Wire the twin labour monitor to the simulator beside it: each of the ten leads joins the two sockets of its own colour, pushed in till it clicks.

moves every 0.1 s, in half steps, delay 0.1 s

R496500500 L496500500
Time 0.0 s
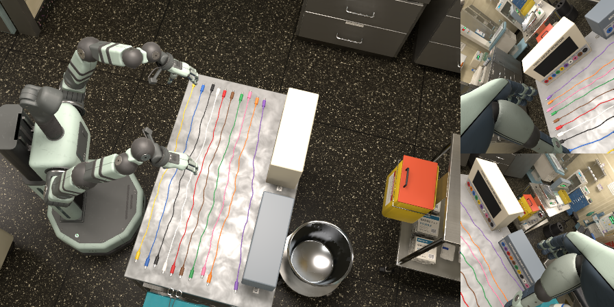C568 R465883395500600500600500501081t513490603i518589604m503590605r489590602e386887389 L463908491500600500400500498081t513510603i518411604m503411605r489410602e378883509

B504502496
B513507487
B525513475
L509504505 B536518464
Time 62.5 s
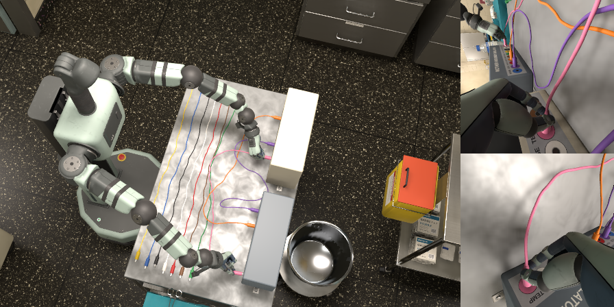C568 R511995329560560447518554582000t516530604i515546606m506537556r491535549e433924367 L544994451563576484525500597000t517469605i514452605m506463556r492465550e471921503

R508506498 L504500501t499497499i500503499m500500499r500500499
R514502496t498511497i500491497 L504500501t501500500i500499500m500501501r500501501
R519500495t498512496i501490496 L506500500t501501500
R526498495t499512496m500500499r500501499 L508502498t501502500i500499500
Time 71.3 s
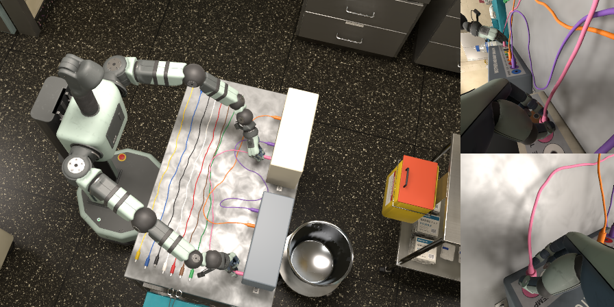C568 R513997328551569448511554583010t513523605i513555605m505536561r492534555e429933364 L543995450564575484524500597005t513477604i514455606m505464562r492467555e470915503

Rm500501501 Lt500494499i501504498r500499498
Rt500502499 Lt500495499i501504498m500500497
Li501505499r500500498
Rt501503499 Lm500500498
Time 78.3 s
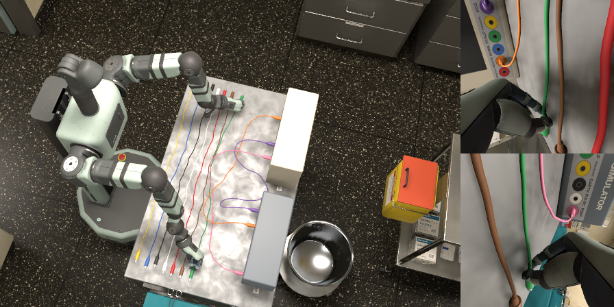C568 R471999334483571432597499475000t512532605i513549606m505537562r492534555e440904392 L519999520530570564410500543000t512469605i513450607m506463562r492466555e468901506

Rt501504498m500500497r500500498 Lt500496498i501508497r500500499
Li501507498m500500498r500500498
Rm500500497r500500498 Lm500500497
Lt501492498i501507498r500500498
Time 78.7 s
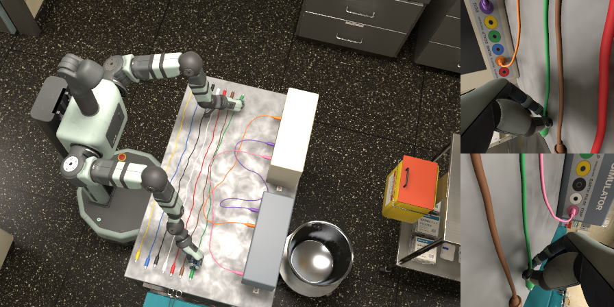C568 R471999334483571432597499475000t513532605i514548605m506537560r492534554e440904392 L519999520530571564410500543000t512470605i514454606m506463562r492466555e468901506

hold
hold
R501482502498494501500 L498486501500504500500
R503466505499486502500 L499468496502512501500
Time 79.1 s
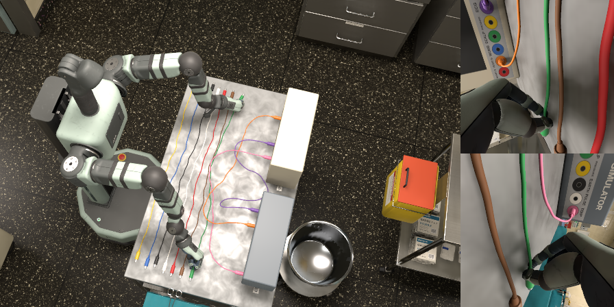C568 R471999334483571432597500476000t513532605i514548605m506537559r492534553e440904392 L519999520530571564410500543000t512470605i514455606m506463559r492466553e468901506

R508454514497474503500 L501456489504522501500
R512452522497462505500 L502454483505532503500
R522456527496454507500 L505454474505540505500
R529460531496450507500 L511456466507546504500
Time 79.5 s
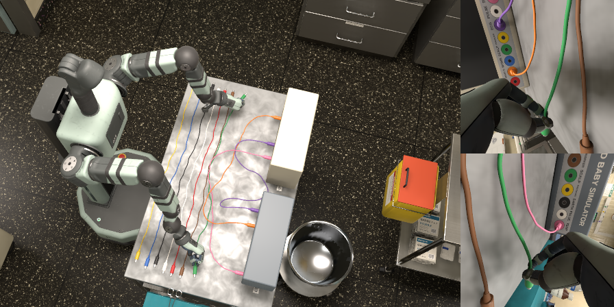C568 R474995337496569428600502497000t513532605i514548605m506537559r492534553e438896394 L520995518540569560419497559000t512470605i514455606m506463559r492466553e465892507

R535468536496448507500 L516464458507546504500
R537472538496448507500 L519468454507548502500
R540478539496450507500 L520474451507546502500
R542482540496448507500 L522478451507546502500
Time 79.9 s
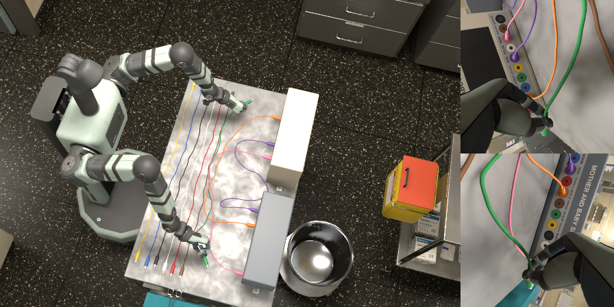C568 R483988344519567428594509533000t513532605i514548605m506537559r492534553e435889396 L524988509557567547443491582000t512470605i514455606m506463559r492466553e461885506

R544488542496448507500 L524486450507546504500
R544496540495448505500 L524492452507548504500
R545502537496448507500 L526498451507548504500
R547508535496448507500 L529504453507546502500
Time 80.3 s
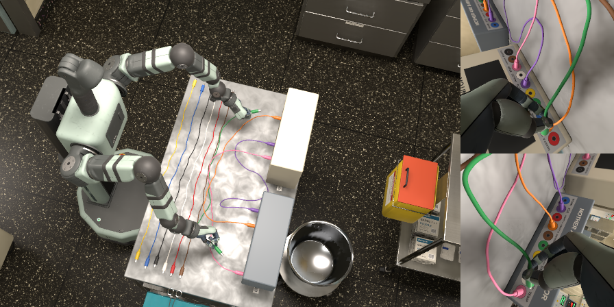C568 R493987353541566437575515565000t513532605i514548605m506537559r492534553e436890396 L530985498568567530474484595000t512470605i514455606m506463559r492466553e461885505

R548514531496448507500 L532512456507546502500
R546520525496450507500 L533520462507544504500
R543524520496452507500 L531524469507540504500
R539526512497456505500 L529524478505536503500
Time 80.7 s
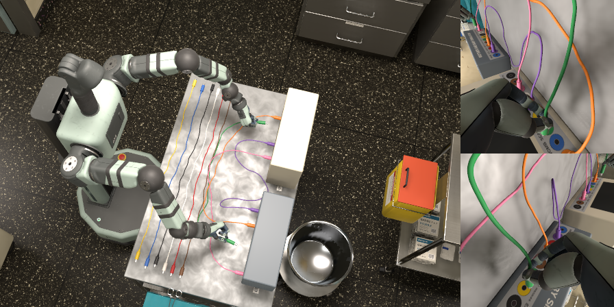C568 R504990360558567454545521587000t513532605i514548605m506537559r492534553e438898391 L538989488573568510507478597000t512470605i514455606m506463559r492466553e465893505

R531526508499468502500 L523524485502526501500
R524522504499478502500 L520522488502518499500
R519512501 L516512491
R515504500500496500500 L513504494
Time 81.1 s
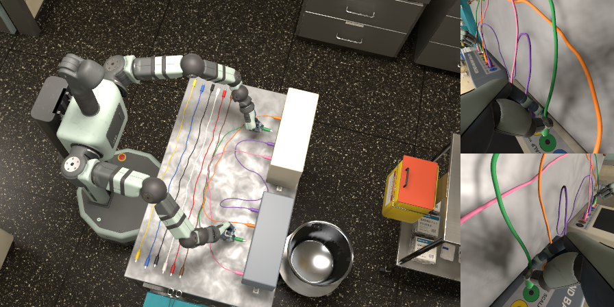C568 R511996361564568466525524594000t513532605i514548605m506537559r492534553e439909384 L543994484573569499525476594000t512470605i514455606m506463559r492466553e469905507

R508500500 L505498497500500500500
hold
L498498499
hold
L498498501
R496494501 L501496504
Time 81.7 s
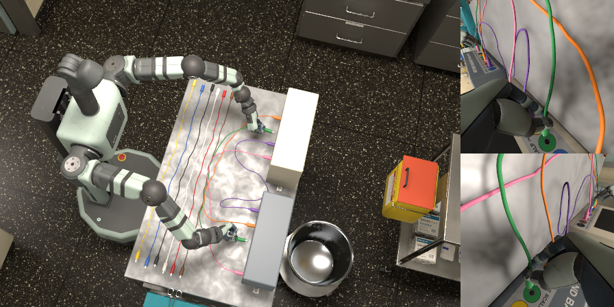C568 R513996361565568466524523594000t513532605i514548605m506537559r492534553e439912382 L544995483573569499525476594000t512470605i514455606m506463559r492466553e469907507

R496490501 L506496507
L508496508
L508496508
R498498501 L507496502
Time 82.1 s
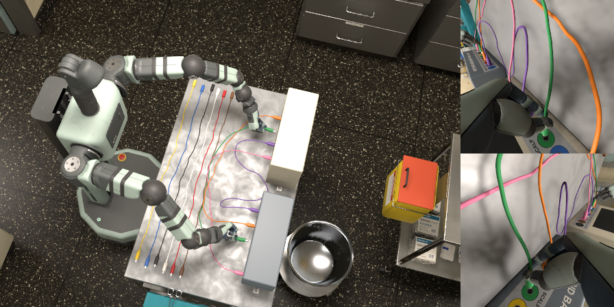C568 R513995361565568466524523594000t513532605i514548605m506537559r492534553e439911382 L546994484573569499525476594000t512470605i514455606m506463559r492466553e470909508

L506498498
L505500497
L505500497
L506498492499494498500
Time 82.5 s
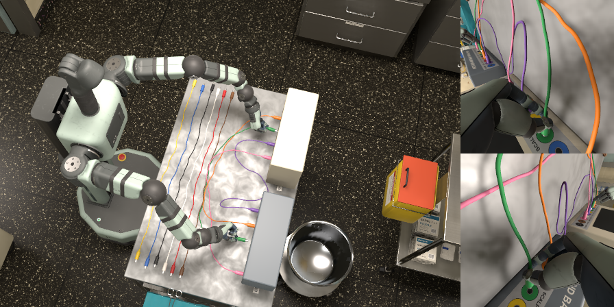C568 R513995361565568466524523594000t513532605i514548605m506537559r492534553e439911382 L548994484573569499525476594000t512470605i514455606m506463559r492466553e470910509

R498500501 L509498487499490496500
L507496488499492496500
hold
hold
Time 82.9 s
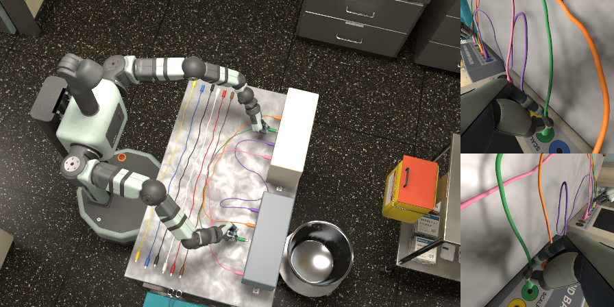C568 R513995361565568466524523594000t513532605i514548605m506537559r492534553e439911382 L549995483573568502520476595000t513470605i514455606m506463559r492466553e470911507

hold
R503494497
R507492494
R507494496
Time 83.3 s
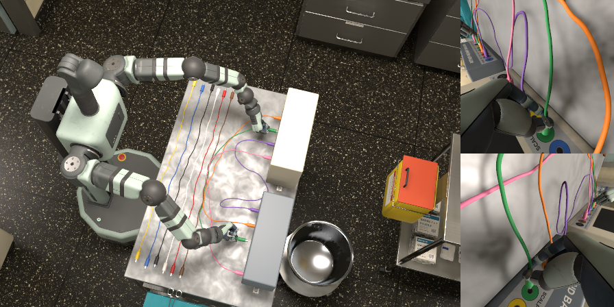C568 R513995361565568466524523594000t513532605i514548605m506537559r492534553e439911382 L549995483573568502520476595000t513471605i514455606m506463559r492466553e470910507

R508498498
R508500500
R508500500
R511500501499504498500
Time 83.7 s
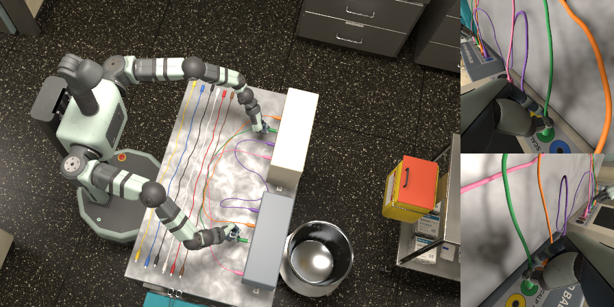C568 R516994360565568466524523594000t513532605i514548605m506537559r492534553e439913381 L549995483573568502520476595000t513471605i514455606m506463559r492466553e470910507

R513500501499506496500
R511498501
hold
hold
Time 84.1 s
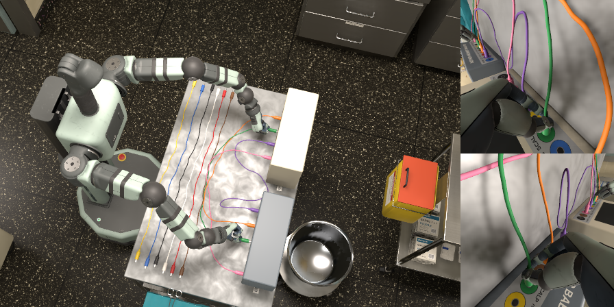C568 R518995360565568464527523593000t514532605i514548605m506537559r492534553e439914381 L549994483574568502520476595000t513471605i514455606m506463559r492466553e470911507

hold
R510498497t499507498i500495499m500500499r500501499 L515498496t500489497i501508497m500500498r500499498
R517498495m500500498r500501498 L525496493i501509497
R521500494i500494498 L527496493m500500497
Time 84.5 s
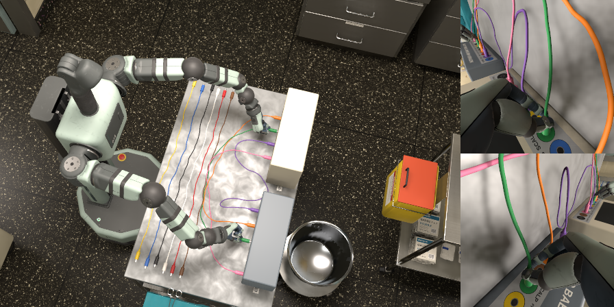C568 R518995360565568465527523593000t514532605i514548605m506537558r492534552e439914381 L551995482573568502520476595000t514471606i514456606m506463558r492466552e470912507

R523498494i501494498m500500498r500500498 L525494493r500499498
R527498493r500500498 L529494494
R530498490 L533494493
R528500490 L534494495
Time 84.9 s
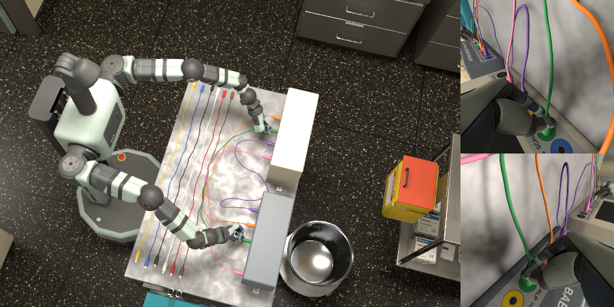C568 R520995360564568465527523594000t515532605i514548605m506537556r492535550e438918379 L551995481572569502520476595000t516472606i514457605m506463556r492464550e470916508

R531498492 L534496495
R531498492
hold
hold
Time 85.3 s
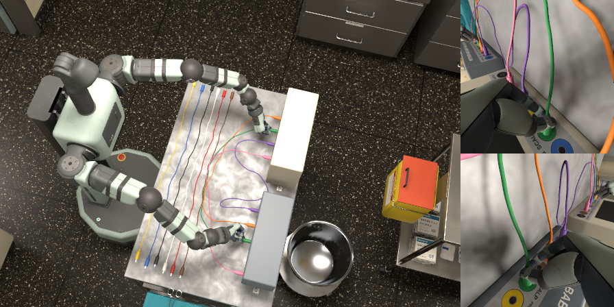C568 R521994360564569465526523594000t517531605i515548605m506537556r492535549e438921378 L551995481572569502520476595000t516473606i514458605m506463556r492464549e471918508

R519500493 L522498498
R511500495t497506498i500495499m500500499 L513500501t498490497i501505498
R507500496t499502500i500498500m500500499 L507502502t499497499i500502499
R503496497t501499500i500501500m500500501 L501500504t501500500i500499500
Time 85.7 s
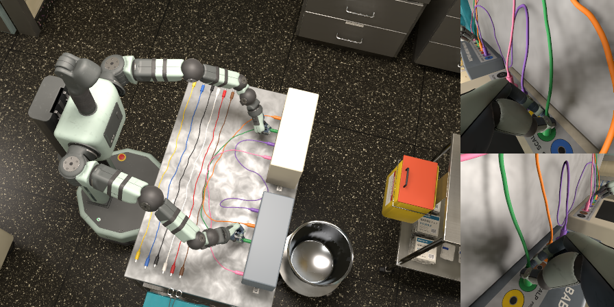C568 R520995360564568465527523594000t516531605i515548605m506537556r492535549e438919379 L551995481573568502520476595000t516473606i514458605m506463556r492464549e471916508

R489482499499504496500m500500501 L489486507499498498500t501501500
R473468501499508496500t501499500i500502500 L474470511499494498500
R456458506501518496500t500498500 L459460515497482497500t500501500i499498501
R441458506503532495500t499495500i500503500m500500501r500500501 L448460520495468495500t500503500i499495501
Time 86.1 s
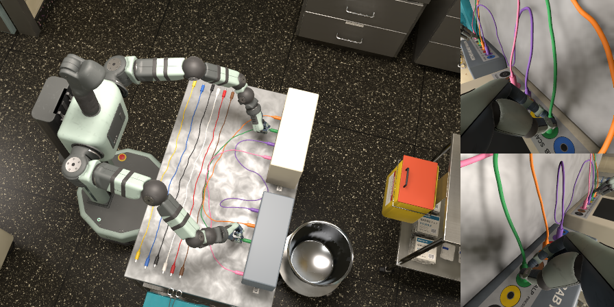C568 R518991360564567462531523592000t517530605i515549605m506537556r492535549e439911382 L549992483574568504516476596000t517474606i514459605m506463556r492464549e470908506

R432462500505544495500t497494500i499505500m500500503r500499504 L440464524495458495500t498504499i498489501m500500503r500501502
R426472495505550495500t496495499i498504500m500500504r500499505 L439470529493452498500t497505499i498488501m500500505r500501504
R425484491505550495500m500500504 L440478533493450498500t497502499i499491500r500501504e472442489
R426490487504552493500m500500502r500500503 L442484538493450496500t498499499m500500502r500501504
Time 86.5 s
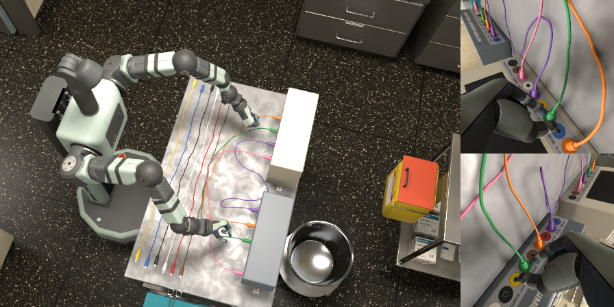C568 R503984359552566446559518579008t515525605i514554605m506537559r492534553e437894393 L537984489571566524485482597009t515478605i513449606m506463559r492465552e464891502

R426494481506552492500t499500500m500500502 L443488542493450496500t499497499i500498499m500500502
R425498477506552492500e485468514 L446492544493448498500
R426504472507554494500e485474498 L449498547493448498500r500500501
R429508467505554495500e491486498 L451502548493448496500
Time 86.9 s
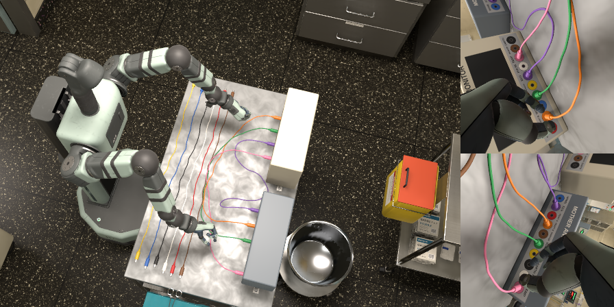C568 R487983354533566432585511552008t513524605i513554605m506537562r492534555e434885400 L526983499560566545449488585009t513476604i513447605m506463562r492466555e458881500

R434514464504552493500 L456508551493448496500
R436518463504552493500 L458512553493448496500
R440524460504554493500 L463518556493448496500
R445530457504554493500 L468524556493448496500
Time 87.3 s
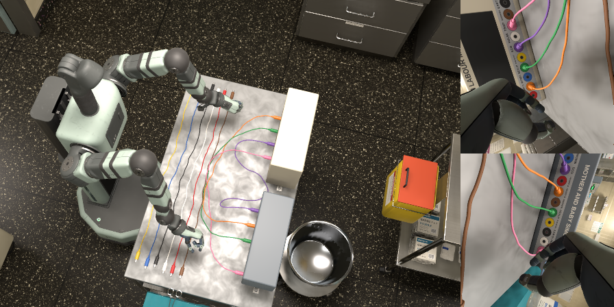C568 R473987347509568427598505517008t513525605i513554605m506537562r492534555e433884399 L516985510542568560421494562009t513476604i513446605m506463562r492466555e457880497

R455534456504550493500 L477530552495450495500
R464536458504544493500 L483532546495454495500
R476534465503534495500 L491532536495466497500
R484528473501524498500 L497528528497476497500
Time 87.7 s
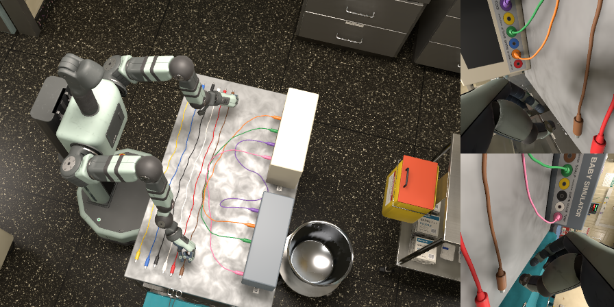C568 R464994338488571430599500483008t513525605i513554605m506537562r492534555e437892397 L511992520522570568405499532009t513476604i513446605m506463562r492466555e461888494

R490514486 L498518515
R495504497499504498500 L497506505500496500500
L498498501
hold
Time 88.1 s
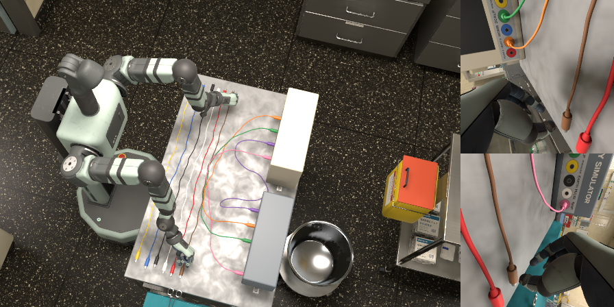C568 R462997335483571432597499475008t513525605i513554605m506537562r492534555e438896395 L511995523518571569403500525009t513476604i513446605m506463562r492466555e463893493

R498500501 L498500501
R497508503 L498512507e509516510
R493518506 L497526511
R494524508 L496534509
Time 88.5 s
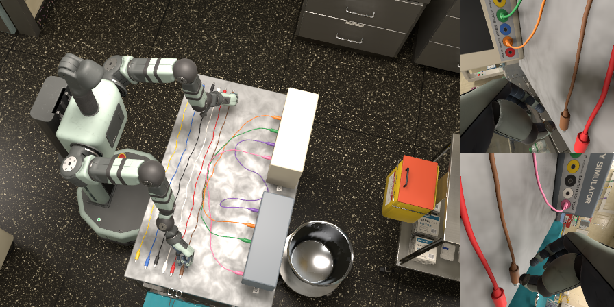C568 R462999336483571432597499475008t513525605i513554605m506537562r492534555e439897395 L511997524517570569403500525009t513476604i513446605m506463562r492466555e464894494

R495526505 L496536507500498500500
R496520501 L497528503
R496514501 L498518501
R498506501 L498508499
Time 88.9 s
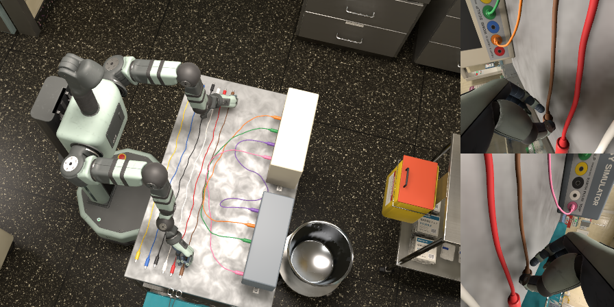C568 R461999337483571432597499475008t513525605i513554605m506537562r492534555e440902395 L511999525517570569403499524009t513476604i513446605m506463562r492466555e466901495

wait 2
Rt500502500i500498500 Lt500499500i500501500
Rt499505500i500495500 Lt499496500i500504500
Lt500496500
Rt500505500i501495500 Lt500496500i501504500
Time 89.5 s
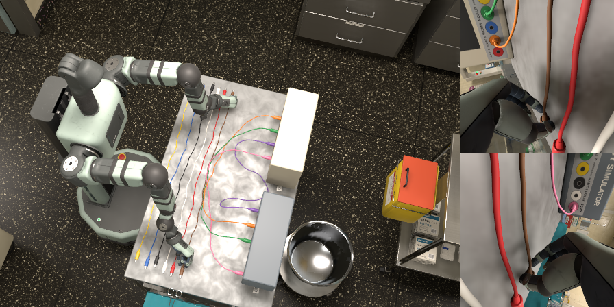C568 R461999337483571432597499475006t513526605i513553605m506537562r492534555e440903395 L511999525517570569403499524007t513475604i513447605m506463562r492466555e467902494

Rt500505500i501495500 Lt500496500i500505500
Rt500505500i500495500 Lt500496500i501505500
Rt500505500i500494500 Lt500496500i501505500
Rt501503498i501496498 Lt500501500
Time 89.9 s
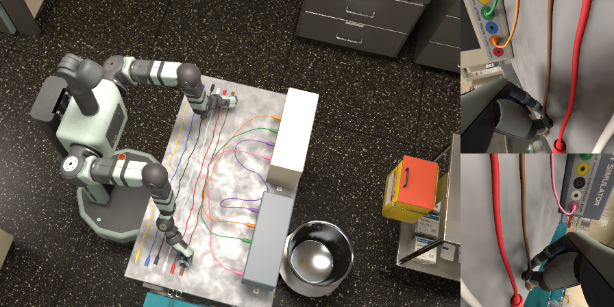C568 R461999337483571432597499475000t512531605i514548606m506537562r492534555e440903395 L511999525517570569403500524001t513470604i513451606m506463562r492466555e467902494

Rt501506498i501493498m500500498r500500498 Lt500497499i500505498m500500499r500500499
Ri501493498 Lm500500498r500500498
Rt500507499m500500497r500500498 Lt501494499i501505499m500500497
Rr500500498 Li501504499r500500498
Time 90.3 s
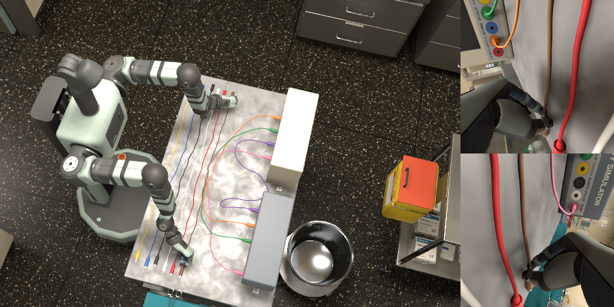C568 R461999337483571432597499475000t513531605i513546606m506537561r492534554e440903395 L511999525517570569403500524000t513470605i513453605m506463561r492466555e467902494

hold
Lr500499498
hold
R498496501 L498498501
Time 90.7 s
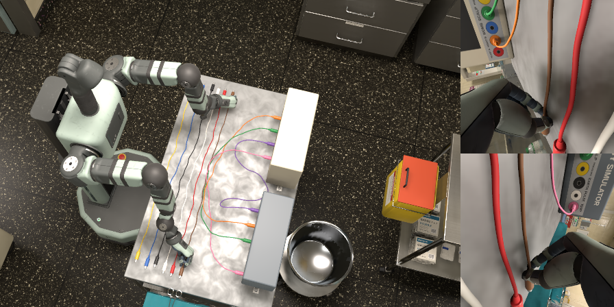C568 R461999337483571432597499475000t512532605i513547606m506537559r492534552e440903395 L511999525517570569403500524000t513469605i514453606m506463559r492466552e467902494

R501482502500494500500 L498482494500506500500
R506464507501486502500 L500462485499512498500
R515452517499474502500 L501448465499526498500
R524450527497462503500 L503446443500538500500
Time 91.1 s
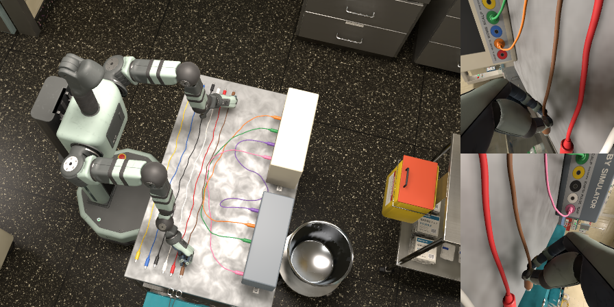C568 R462999337486571431598500480000t512532605i513547606m506537559r492534552e439899395 L511999523520571568404500528000t513469605i514453606m506463559r492465551e465898494

R534454534497454503500 L506452424500548500500
R543462538499450504500 L510460414500552500500
R549468543499448504500 L512468408500552500500
R552474546497448505500 L512474406498552501500
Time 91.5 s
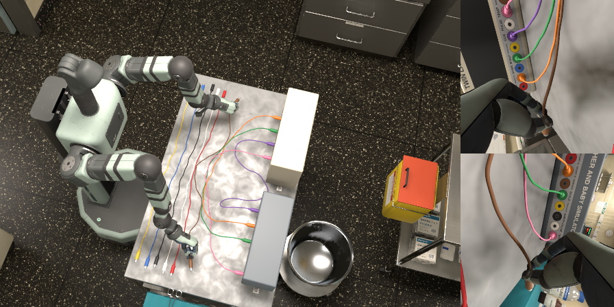C568 R470991344506570428599502511000t512532605i513547606m506537559r492534552e436889398 L513991508541570558418500557000t513469605i514453606m506463559r492465551e460886493

R556480547497448503500 L513480403498554501500
R558484546497448503500 L515484403500554500500
R558490544499446504500 L517488402500554500500
R558494544499446504500 L518492404498554501500
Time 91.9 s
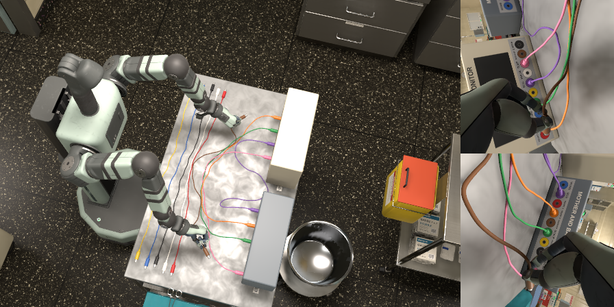C568 R483987353530568433589506546000t512532605i513547606m506537559r492534552e435887399 L517986487559570539445500584000t513469605i514453606m506463559r492465551e457882491

R557500543497446503500 L520498404498554501500
R559506542497448503500 L522504405498554501500
R562514537497448505500 L525512408498554501500
R561518533499448504500 L528516414500552500500
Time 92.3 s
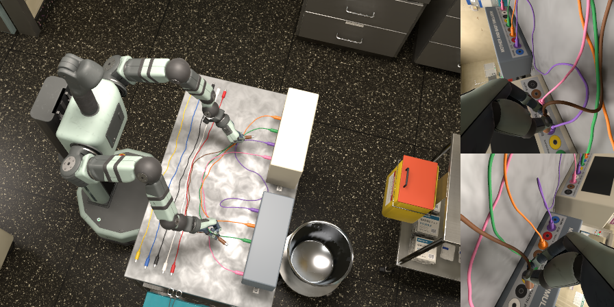C568 R496987362551568448564510576000t512532605i513547606m506537559r492534552e437892395 L522986466569571513481500598000t512469605i514453606m506463559r492465551e459886489

R556524524499452502500 L532524421500548500500
R548526516499458502500 L532528435498542501500
R538526510499468502500 L528528457498530499500
R529522507498480501500 L522522475498520499500
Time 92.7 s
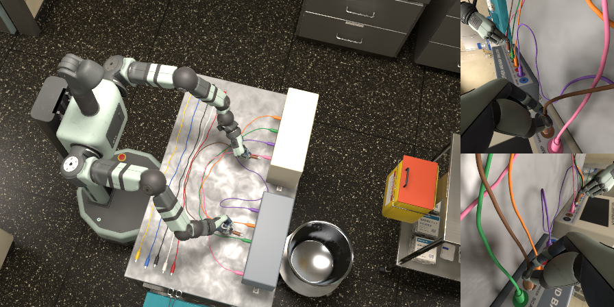C568 R509992368564570467534512593000t512532605i513547606m506537559r492534552e439904388 L529991448569571489517499599000t512469605i514453606m506463559r492465551e464900488

R520512505499490498500 L517514485
R515504500 L512504492
L507500496
R500498500
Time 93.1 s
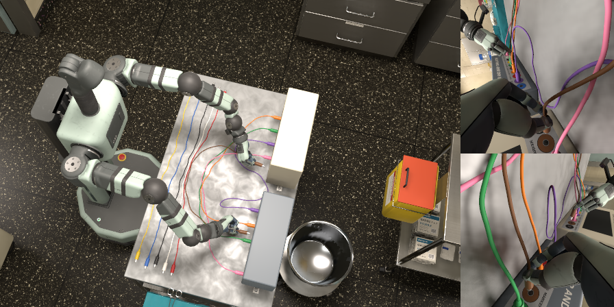C568 R514996369567570473525513596000t512532605i513547606m506537559r492534552e439912384 L533995444568571482526500597000t512469605i514453606m506463559r492465551e467908489

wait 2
R499498502
hold
L497496503
hold
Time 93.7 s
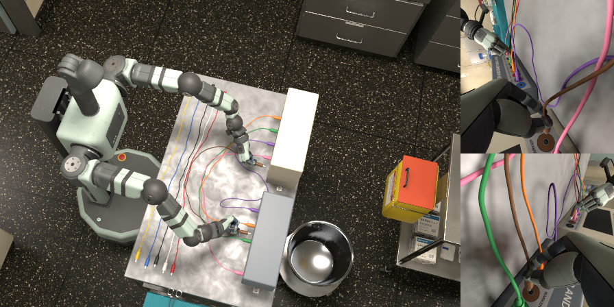C568 R515996369567569473525513596000t512532605i513547606m506537559r492534552e439912384 L534995444568571482526500597000t512469605i514453606m506463559r492465551e467909489

L497498503
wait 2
R500492500 L496496501
R504488499 L496494501
R508490500
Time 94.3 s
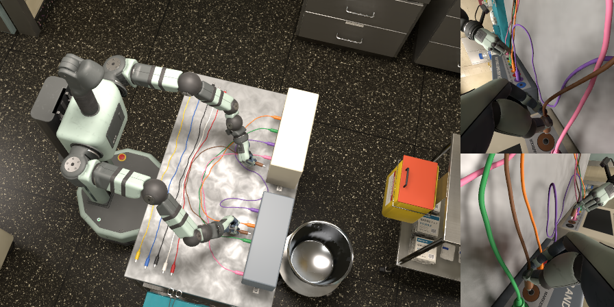C568 R515996369567569473525513596000t512532605i513547606m506537559r492534552e439912384 L534995444568571482525500597000t512469605i514453606m506463559r492465551e467909489

R508496500 L498496501
R506500500
R506500500
R510498499 L498498501
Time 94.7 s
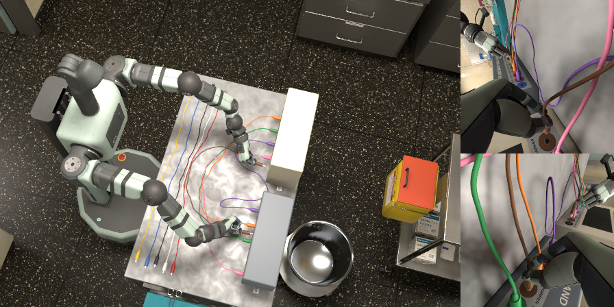C568 R517995369567569473525513596000t512532605i513547606m506537559r492534552e439913383 L534994444568571482525500597000t512469605i514453606m506463559r492465551e467908489

R514494498
R512494499
R506496498498502501500
hold
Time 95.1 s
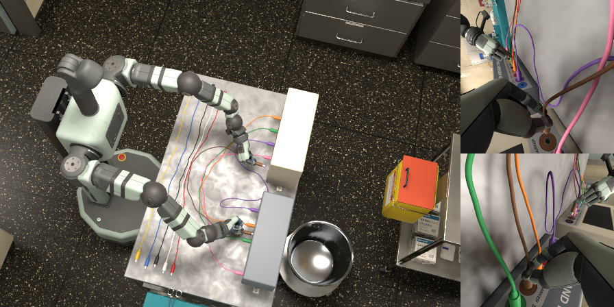C568 R519994368567570473525513596000t513531605i513546606m506537559r492534552e439915382 L534994444568571482526500597000t512469605i514453606m506463559r492465551e467908489

L501500502
hold
hold
L505498503
